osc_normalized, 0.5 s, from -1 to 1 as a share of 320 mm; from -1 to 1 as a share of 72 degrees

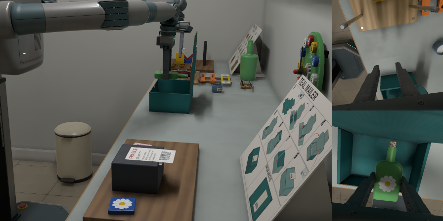R 623 187 971, -1 -1 -100, 4 -100 1, 60. L 612 512 1001, 1 -34 -94, 100 3 0, 40. Base. Camera 869 -1443 1332, -14 94 -30, 99 16 3

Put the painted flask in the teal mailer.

[0.012, 0.097, -0.057, 0.000, 0.000, 0.000, 0.14, 0.000, -0.001, 0.001, 0.000, 0.000, 0.000, 0.38, 0.000, 0.000, 0.000]
